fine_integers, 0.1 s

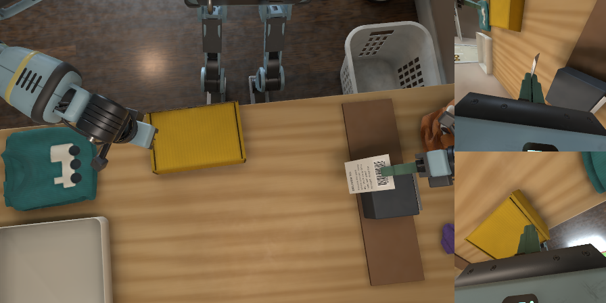R 394 -262 128, -1 13 -99, -32 -94 -12, 0. L 490 283 189, 7 -72 -69, -6 69 -72, 0. Base. Camera 552 -72 942, -15 1 -99, 2 100 0
39400,-26234,12828,-29722,4896,429,0,48983,28284,18858,-1277,28485,-12107,46,0,0,0

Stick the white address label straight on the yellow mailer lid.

39410,-26235,12863,-29717,4893,415,0,47600,23113,18904,-1266,28445,-12195,501,5,-4,0
